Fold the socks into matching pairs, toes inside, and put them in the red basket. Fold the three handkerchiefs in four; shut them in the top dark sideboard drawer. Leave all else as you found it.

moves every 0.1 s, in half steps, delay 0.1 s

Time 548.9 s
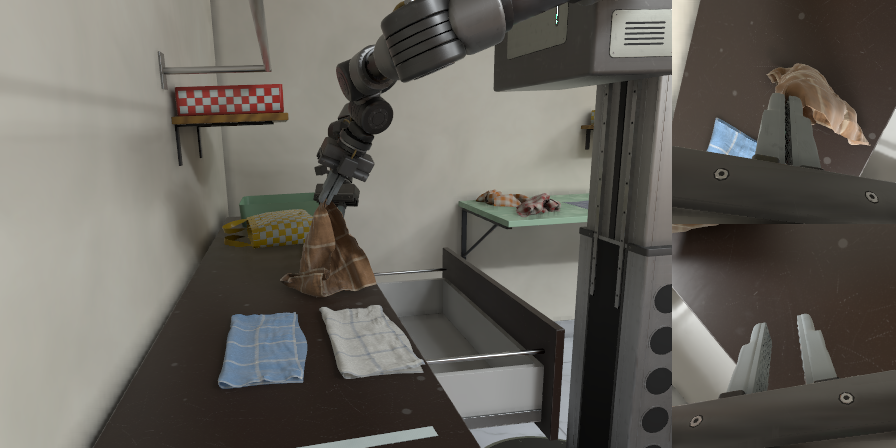C512 R495572544481586453408500538024e533466612 L493540502450583522586546523002e532471425

R500500498 L509406491495508522500e484440496
L513406490496508520500e484424500
L515406490496508520500e479396503
L518406488496508520500e484368512
L520406484495508522500e491352521
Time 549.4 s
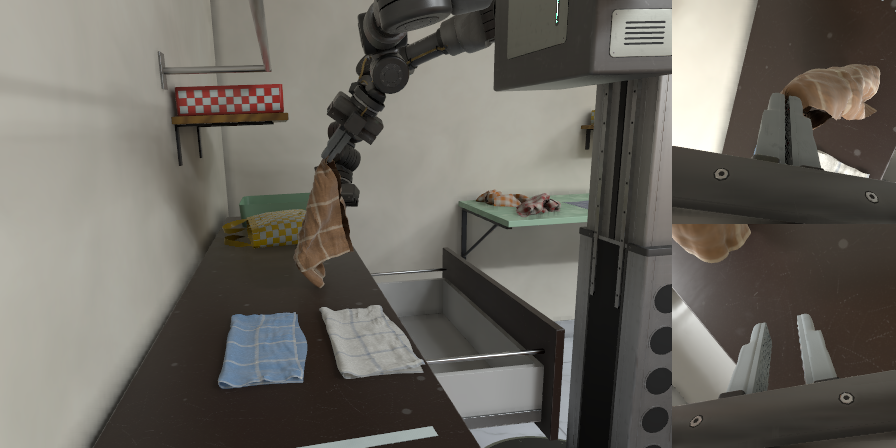C512 R494572544481586453408500538024e533466611 L495519500438575524579560516002e529456424

L520416484496508518500e503358521
L518434486496506514500e509388521
L511458491497504508500e510426515
L505480495
hold
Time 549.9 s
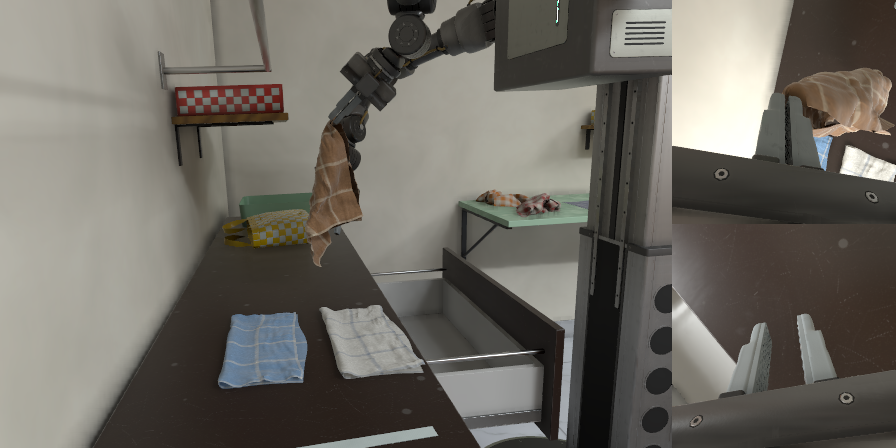C512 R495572544481586453408500538024e533466611 L500500497430566525570571509002e529426428

L498500500
hold
hold
hold
hold
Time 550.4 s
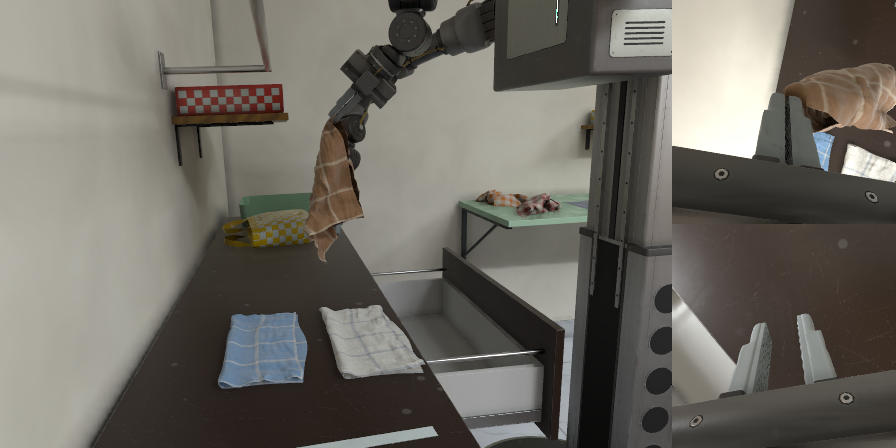C512 R494572544481586453408500538024e533466611 L499500497430567525570571509002e530425428

hold
hold
hold
hold
hold
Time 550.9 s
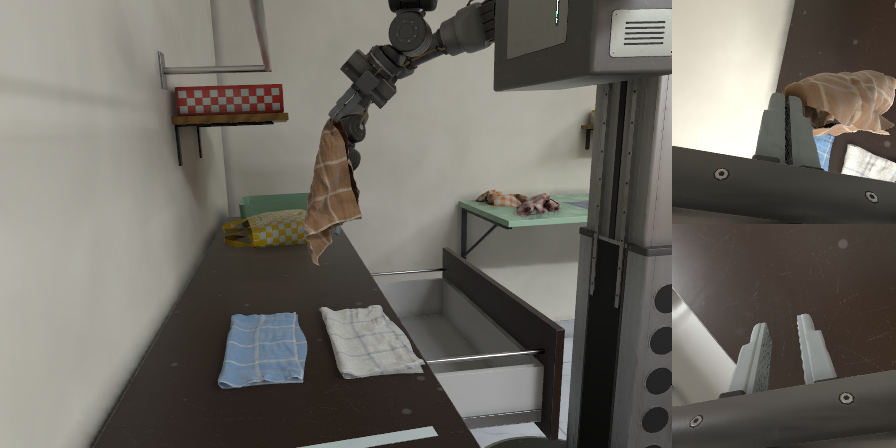C512 R494572544481586453408500538024e533466611 L499500497430567525570571509002e530425428

hold
hold
hold
hold
hold
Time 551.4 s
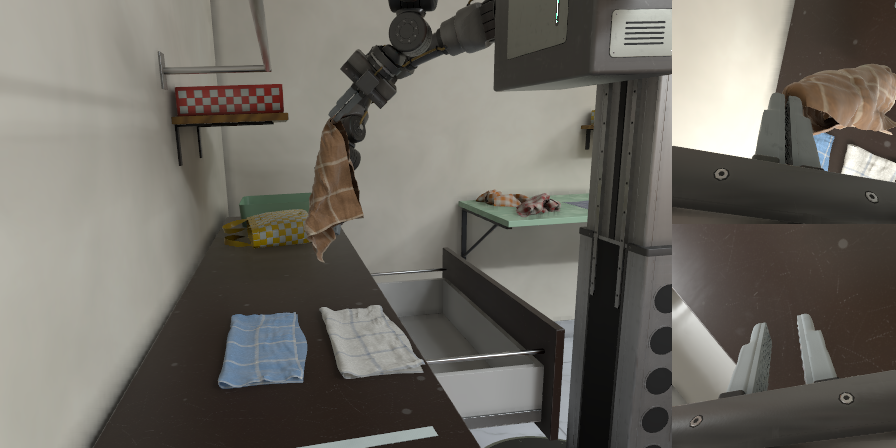C512 R494572544481586453408500538024e533466611 L499500497430567525570571509002e530425428

hold
hold
hold
hold
hold
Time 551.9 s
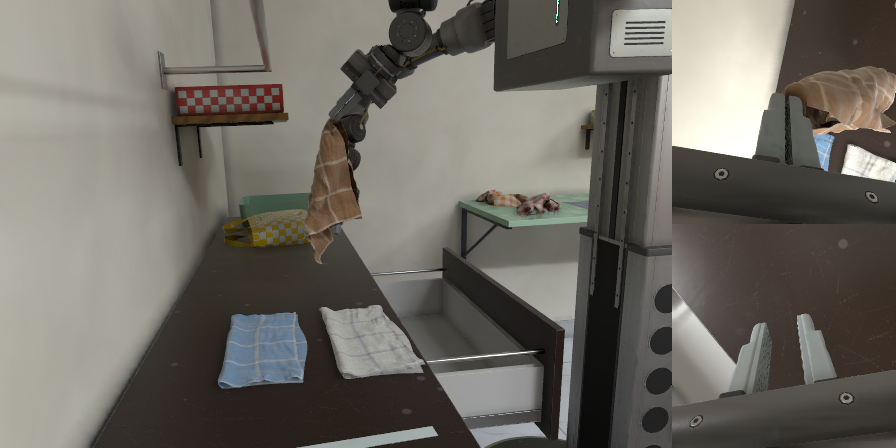C512 R494572544481586453408500538024e533466611 L499500497430567525570571509002e530425428

hold
hold
hold
hold
hold
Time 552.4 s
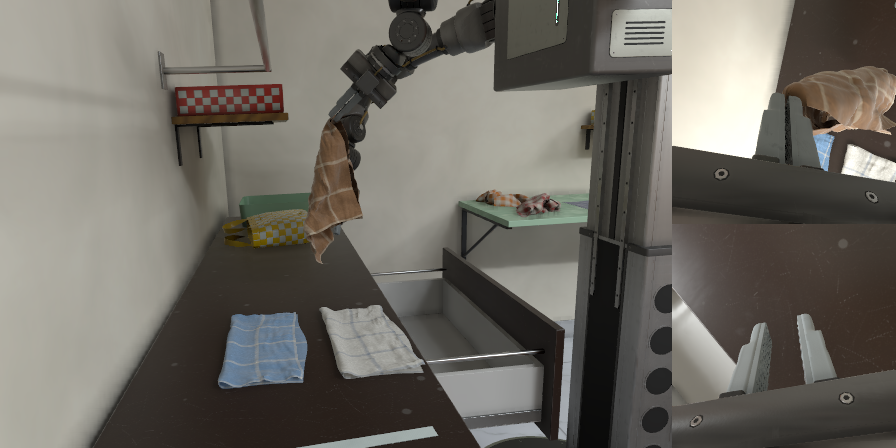C512 R494572544481586453408500538024e533466611 L499500497430567525570571509002e530425428

hold
R506496499498504504503
R513492496493508509500
R521488493488512515500
R524484489484516518500
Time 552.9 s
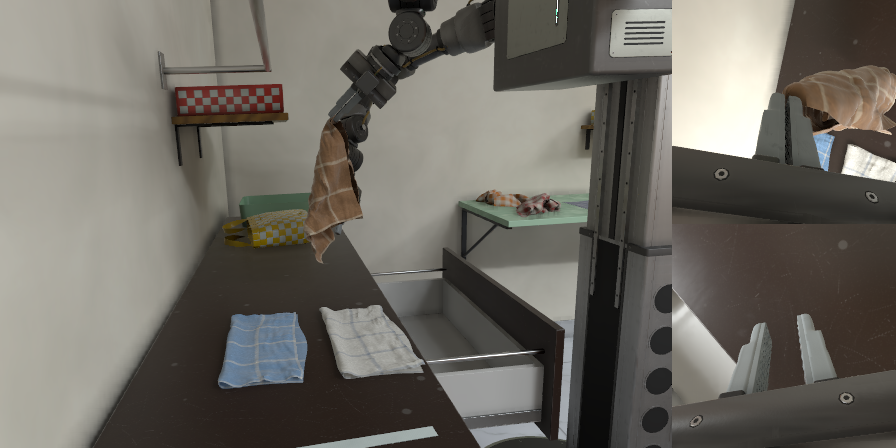C512 R496572544478585452409499540024e535467613 L499500497430567525570571509002e530425428

R528482485484520518500
R529482481481520520500
R529482479481520520500
R529482477481520520500
R529482475481520520500e531542506
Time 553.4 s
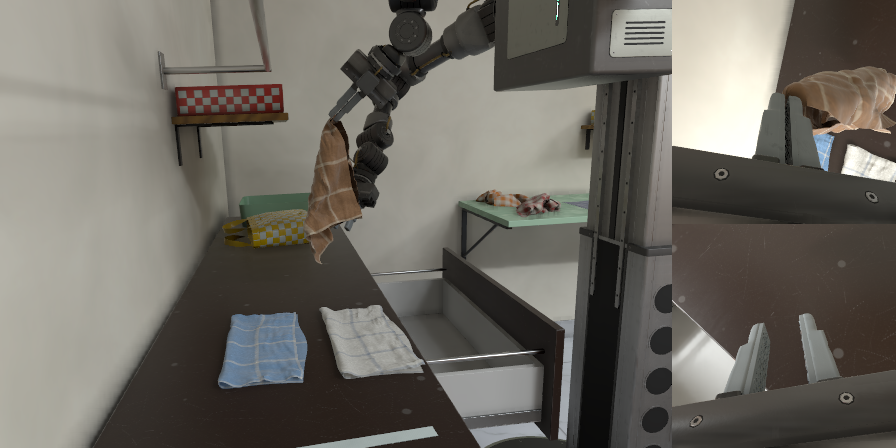C512 R503567539455571446418491556027e547475622 L499500497430567525570571509002e530425428

R530482474483520520500
R530484472483520520500
R528484469481520520500
R528484469481520522500
R528484469481520522500
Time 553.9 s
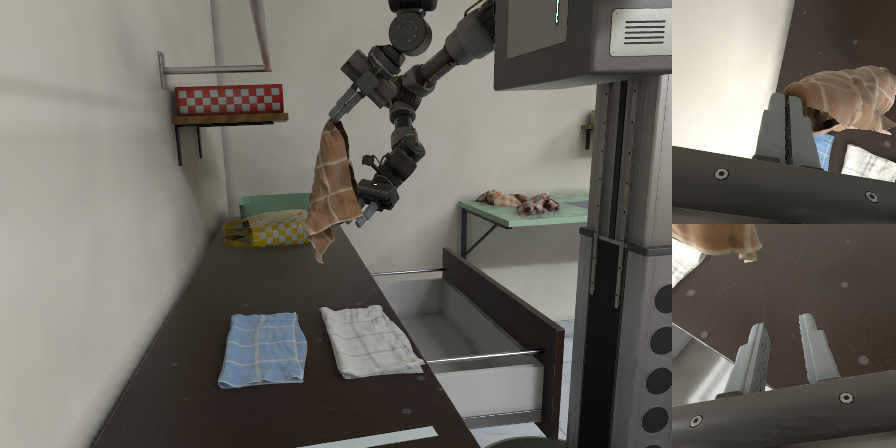C512 R510563532436554446430488571027e554489620 L499500497430567525570571509002e530425428

R533484464483520520500
R535484460483520520500
R536484456481522520500
R536486452481522522500e566596438
R535486448483520522500e583594436
